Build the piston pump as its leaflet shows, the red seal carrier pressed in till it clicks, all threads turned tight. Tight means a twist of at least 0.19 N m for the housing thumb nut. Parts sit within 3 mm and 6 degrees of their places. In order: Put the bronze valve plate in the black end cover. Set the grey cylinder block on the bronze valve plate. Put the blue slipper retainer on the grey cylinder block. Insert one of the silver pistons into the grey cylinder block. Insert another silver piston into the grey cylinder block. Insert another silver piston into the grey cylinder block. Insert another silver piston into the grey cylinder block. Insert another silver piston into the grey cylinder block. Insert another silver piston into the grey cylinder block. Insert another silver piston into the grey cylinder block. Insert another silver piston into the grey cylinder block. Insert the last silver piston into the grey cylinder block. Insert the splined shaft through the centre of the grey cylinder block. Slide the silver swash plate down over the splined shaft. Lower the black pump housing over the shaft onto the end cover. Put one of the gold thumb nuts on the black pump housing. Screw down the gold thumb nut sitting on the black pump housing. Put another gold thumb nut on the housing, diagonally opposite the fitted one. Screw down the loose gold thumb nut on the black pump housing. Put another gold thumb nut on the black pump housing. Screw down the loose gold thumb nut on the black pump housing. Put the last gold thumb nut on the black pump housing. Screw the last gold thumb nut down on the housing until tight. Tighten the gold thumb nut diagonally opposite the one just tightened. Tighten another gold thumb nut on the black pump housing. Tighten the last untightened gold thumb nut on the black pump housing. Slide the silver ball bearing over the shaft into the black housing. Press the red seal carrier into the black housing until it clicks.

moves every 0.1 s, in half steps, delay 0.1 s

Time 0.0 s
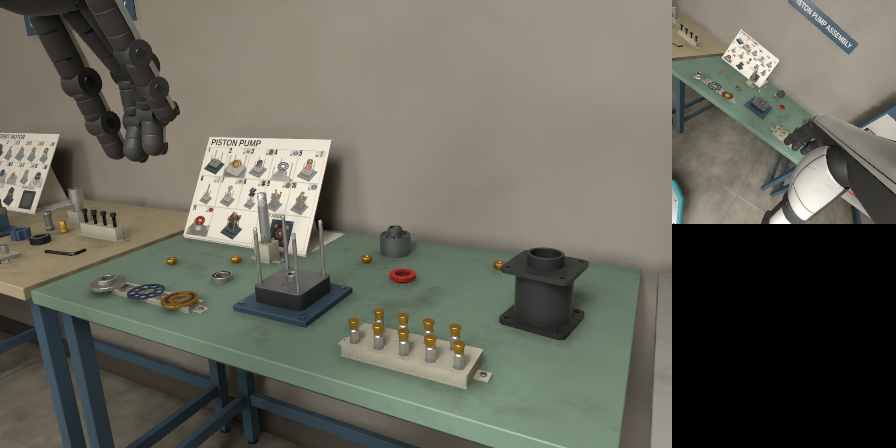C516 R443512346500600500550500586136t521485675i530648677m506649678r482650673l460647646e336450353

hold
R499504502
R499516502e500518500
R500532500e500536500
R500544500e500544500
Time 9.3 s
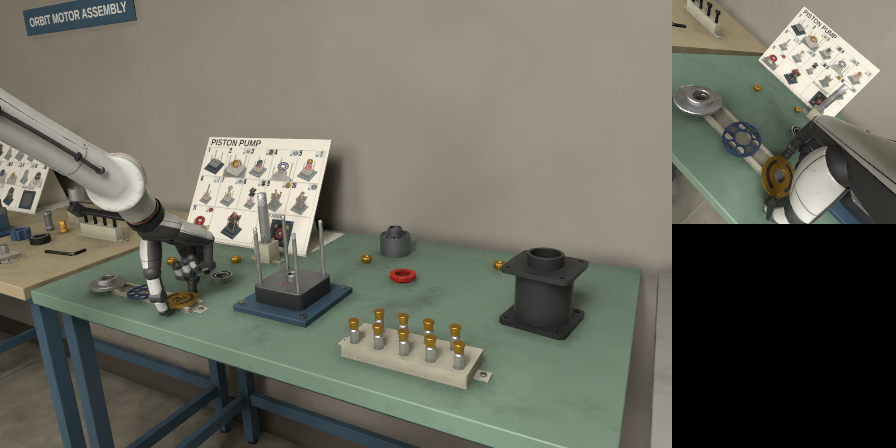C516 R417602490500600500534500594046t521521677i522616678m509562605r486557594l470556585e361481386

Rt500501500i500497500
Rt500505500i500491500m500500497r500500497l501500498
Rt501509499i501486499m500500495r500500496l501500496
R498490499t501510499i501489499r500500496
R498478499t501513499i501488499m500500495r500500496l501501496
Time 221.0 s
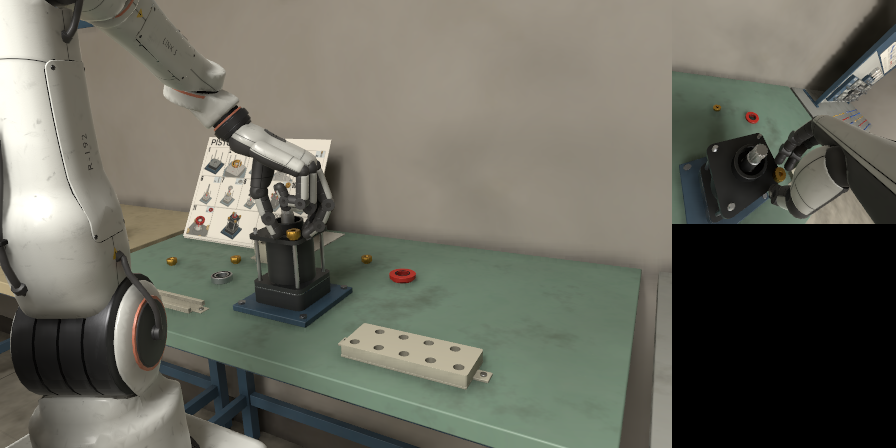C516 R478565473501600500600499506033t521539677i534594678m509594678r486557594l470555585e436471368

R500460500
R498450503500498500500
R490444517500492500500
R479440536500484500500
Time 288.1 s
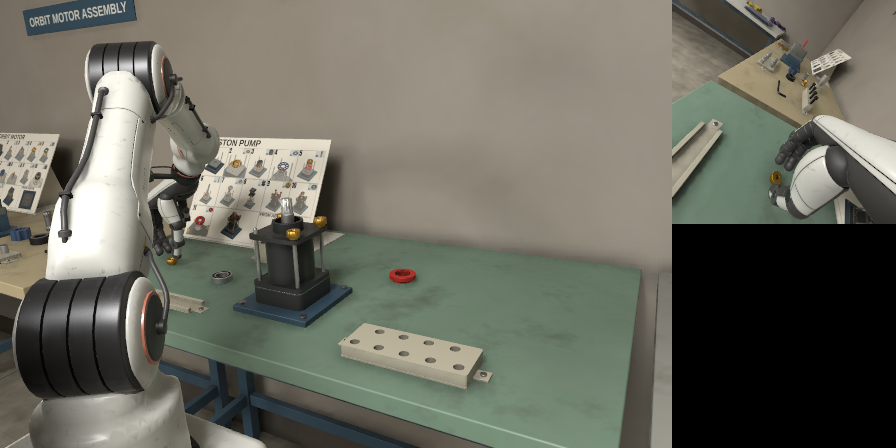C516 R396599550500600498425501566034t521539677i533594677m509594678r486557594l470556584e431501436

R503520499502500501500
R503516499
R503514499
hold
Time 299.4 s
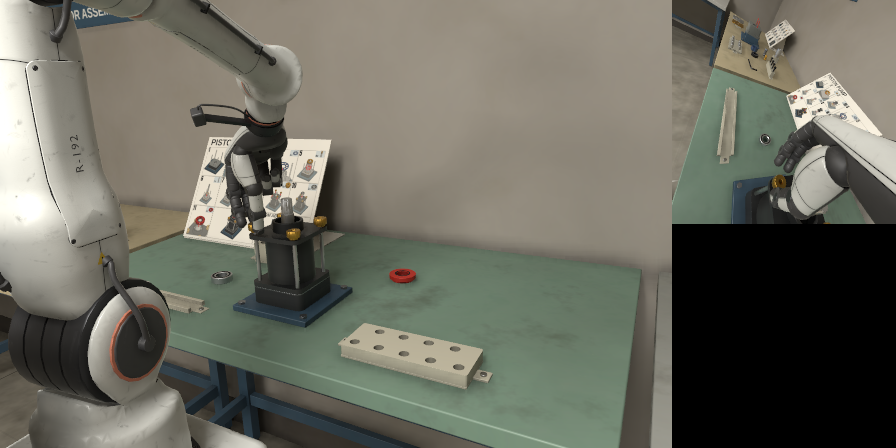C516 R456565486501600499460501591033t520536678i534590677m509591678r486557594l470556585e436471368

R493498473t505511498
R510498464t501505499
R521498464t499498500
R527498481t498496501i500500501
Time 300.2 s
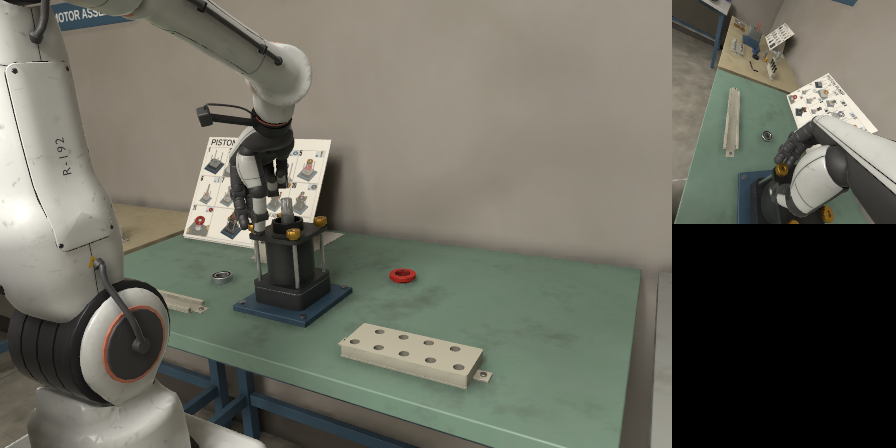C516 R462564482500600500459500591032t522542677i536598680m509593679r486557594l470556585e435471367

R507504532i497491498m499490496
R486504531i498491497m500501500
R475500522m501505502
R474498505i500501500m501506502
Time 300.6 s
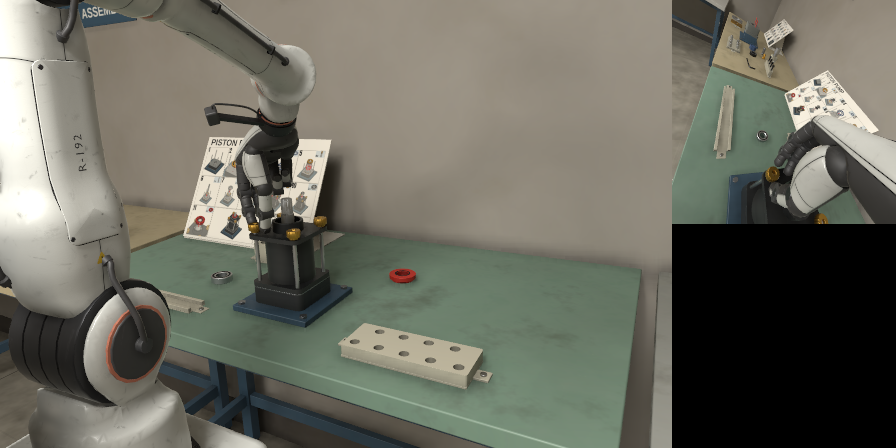C516 R461565488501600498460502591027t520539677i533588677m508587677r486557594l470556584e437471371

R475498492t501503500
R472500488t504506499
R473500491t506509499
R481498482t507511498
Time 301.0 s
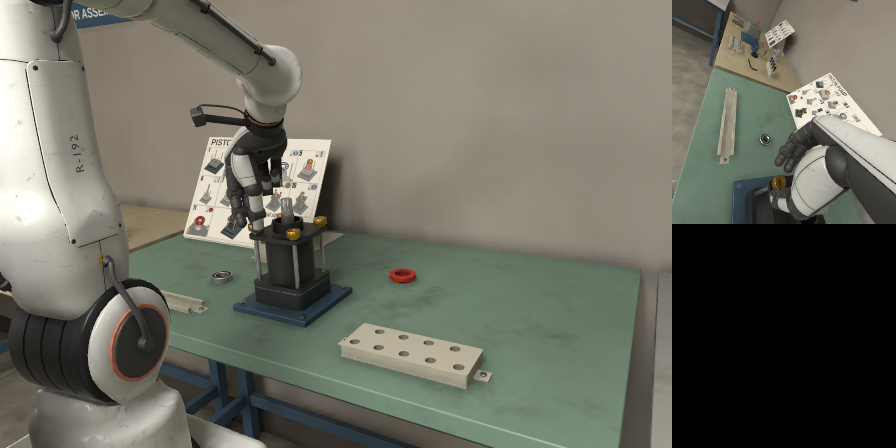C516 R456565487501600499460502591034t519535678i533590678m509590678r486557594l470556584e436471368

R494498471t505512498
R510498464t502506499
R521498464t499499500
R528498480t498496501
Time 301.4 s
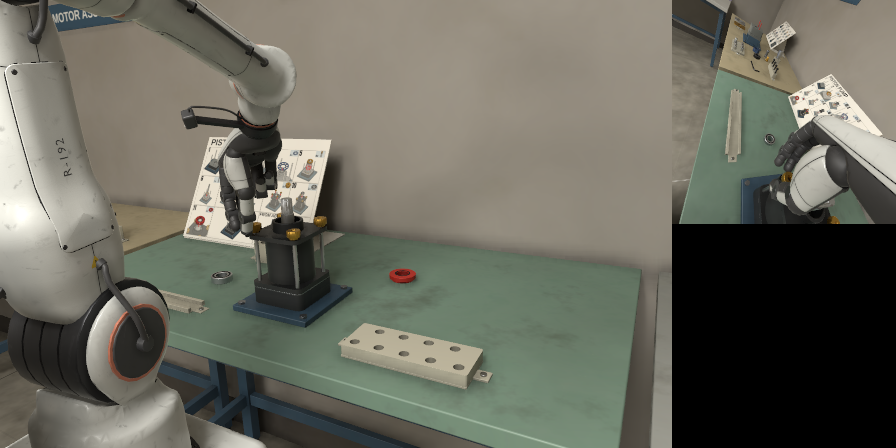C516 R456564480501600500460500591026t524546676i533590678m510598679r486557594l470556584e433472362

R534502497
R539504509m499487497
R536504514t499499500m498483496
R525504524m499483496
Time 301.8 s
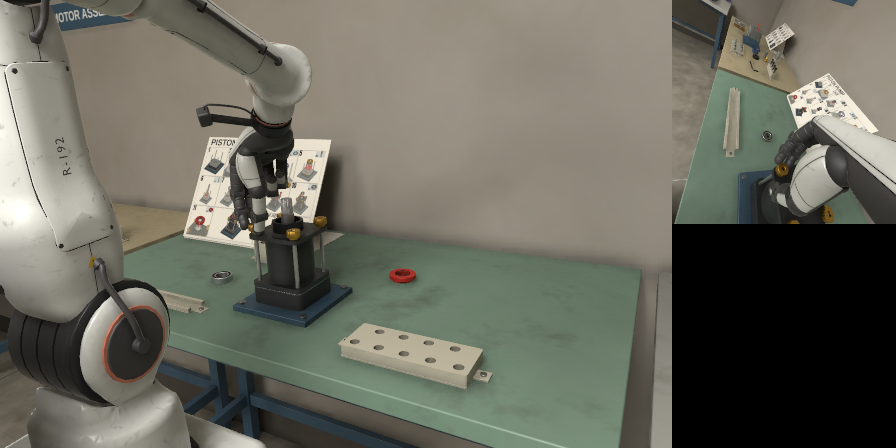C516 R462564482500600500459500591032t522542677i535598679m509593679r486557594l470556584e435471367

R508504533i498491499m499489496
R486504531i498490498m500501500
R475500522m500506501
R472498504i500501500m501507502
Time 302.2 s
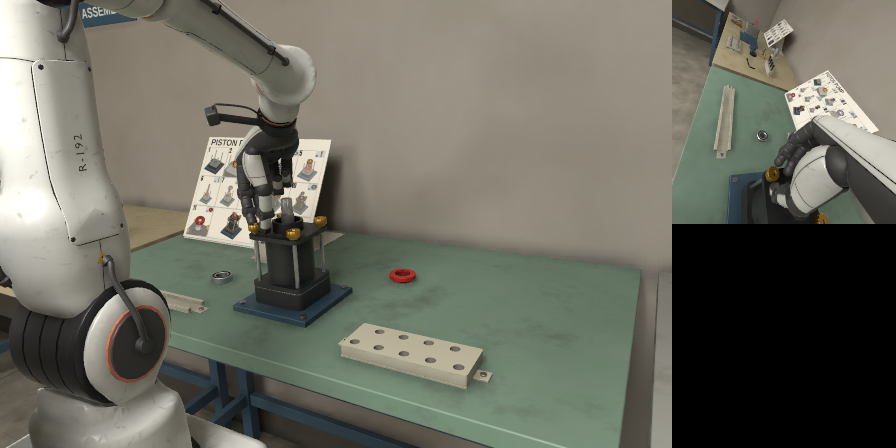C516 R461565488501600498460502591027t520539677i533588677m508587677r486557594l470556584e437471371

R475498492
R474500489t505506500
R473500491t506509499
R481498482t507511498
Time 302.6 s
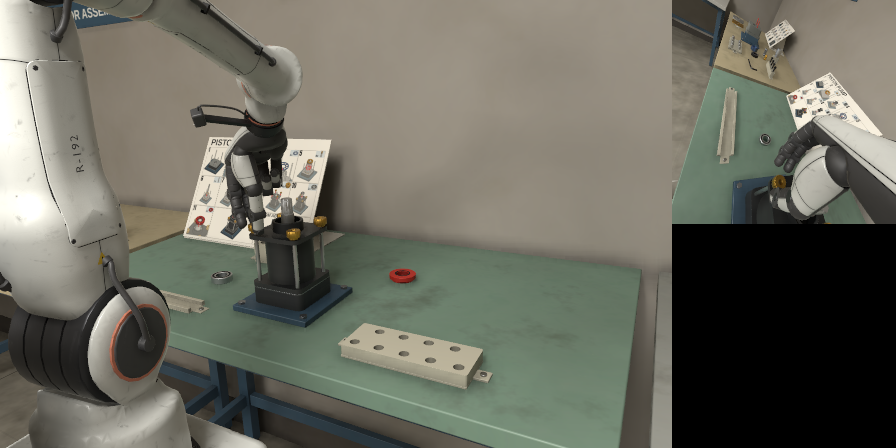C516 R456565487501600499460501591033t520535678i533590678m509591678r486557594l470556584e436471368

R494498471t505512498
R510498464t502505499
R520498466t498499500
R527498481t497496501
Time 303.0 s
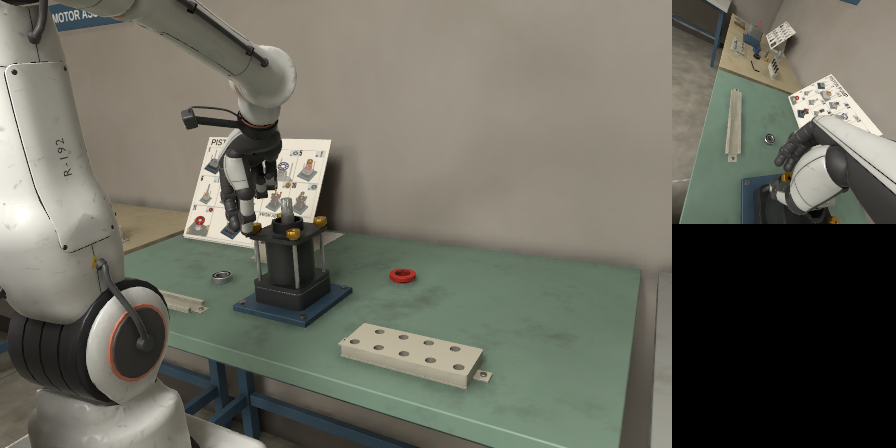C516 R456565480501600500460500592026t524546676i533590678m510598680r486557594l470556584e433472362

R534502497m499492498
R540504507m498487497
R536504514m498484496
R524504526i499496499m499484495
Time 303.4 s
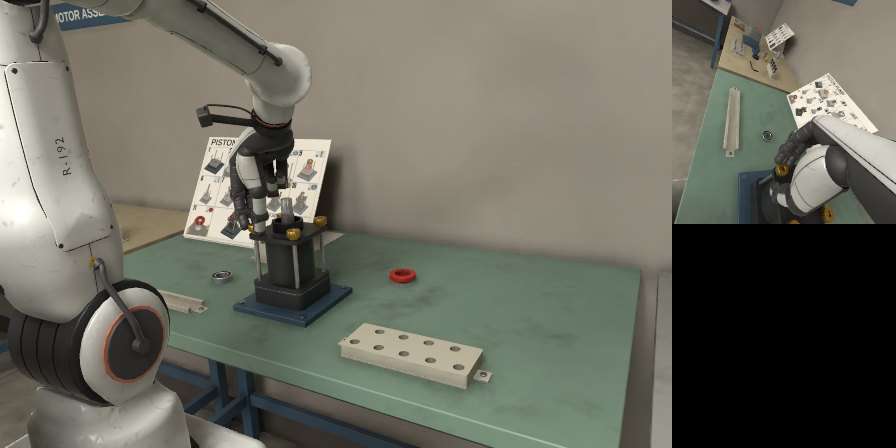C516 R462564482500600500459500591032t521542677i535598679m509593679r486557594l470556584e435471367

R507504532i498491498m500490496
R487504530i499491498m500501500
R477500524m500505502
R481498512i500500501m500506502
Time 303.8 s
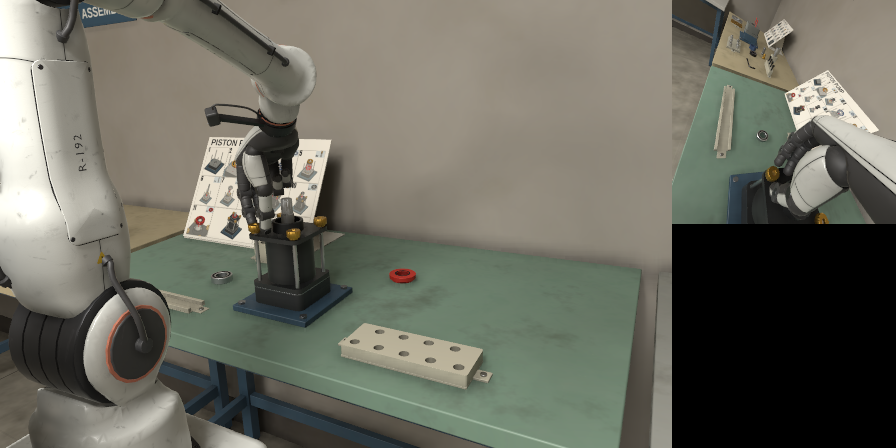C516 R461565488501600498460502591027t520540677i534588677m508587677r486557594l470556585e437471371

Ri500502501
Rt503506499
R497500501t504507499
R496500500t505508498
R487500495t505509498
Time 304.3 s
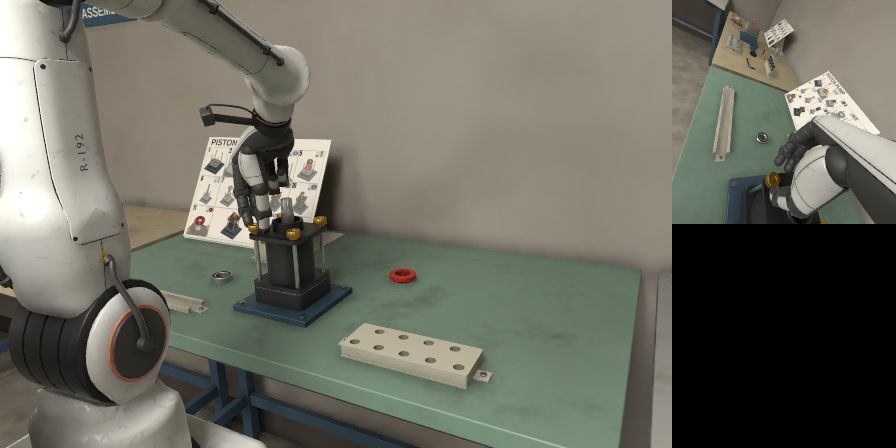C516 R460565489501600499459502591032t518537678i534590678m509590678r486557594l470556584e437471371

R479500488t506510498
R472498488t507511498
R471498490t509513498
R480498483t507515497
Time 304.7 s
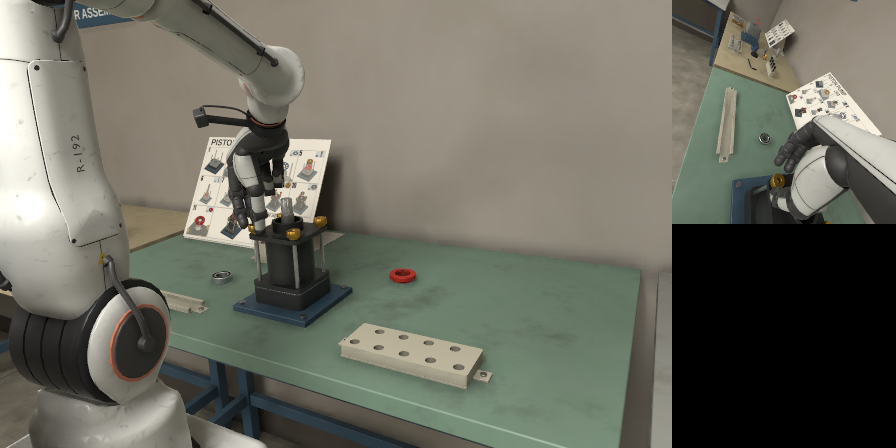C516 R457565487501600499460501591033t521536677i534590678m509590678r486557594l470556584e436471368

R493498473t503513497
R510498464t499504499
R523498465t496495501
R527500481t496492502
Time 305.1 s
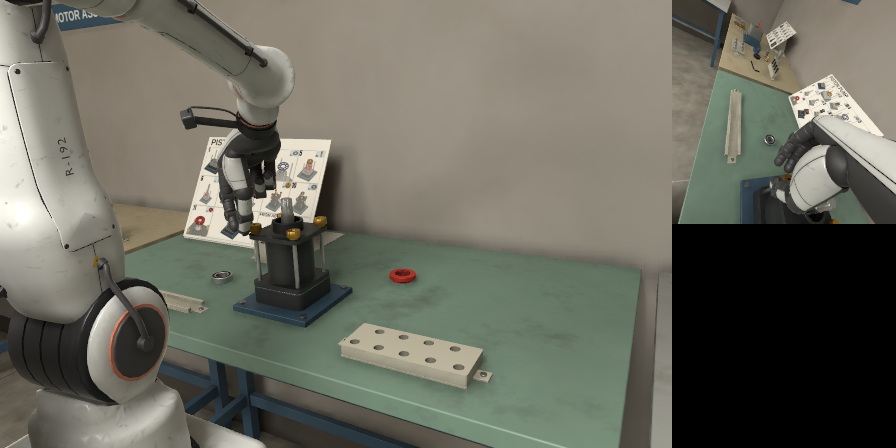C516 R456565481501600500460501591021t525550675i534590678m509595679r486557594l470556584e433472362

R534502497m500492498
R540504507m499487497
R537504512m499484496
R522504525i499496499m499484495
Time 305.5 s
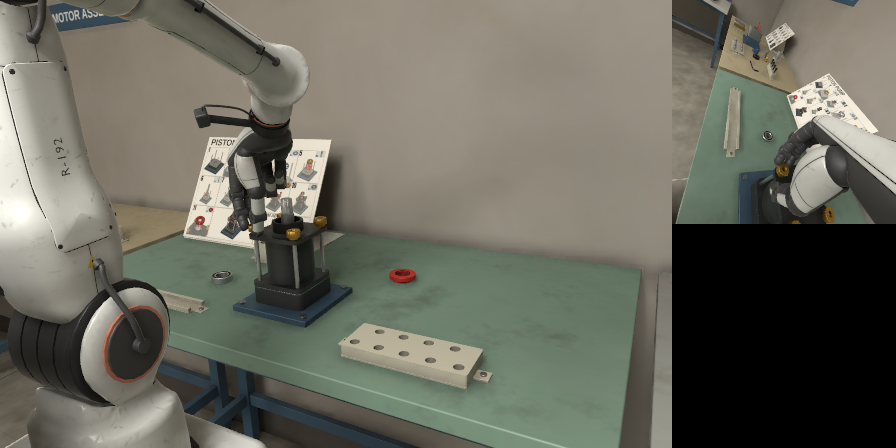C516 R461564482500600500459500591033t522543676i535597680m509597680r486557594l470556584e435471367

R506504534i498491498m500490496
R489504531t499500500i498491497m500501500
R475500522i499496499m500505502
R472498504i500501500m500506502
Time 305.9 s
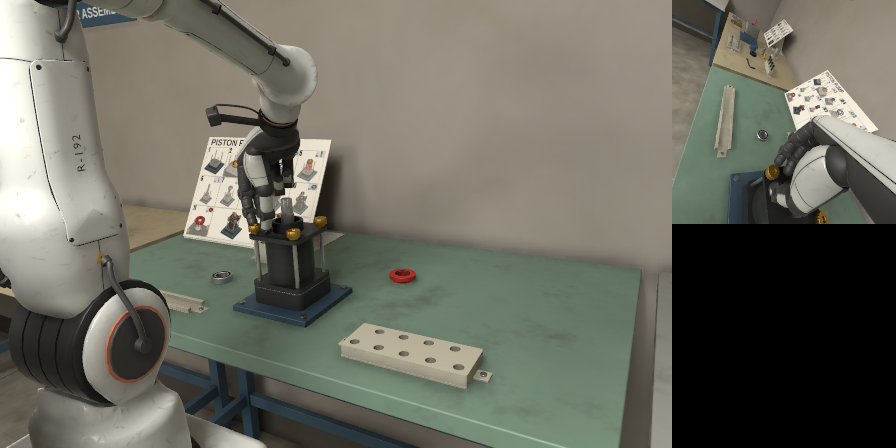C516 R462565488500600498460502591024t521542677i533589677m509586676r486557594l470556584e437471371

R475498492
R474500489t505506500
R473500491t507508499
R481500482t508511498
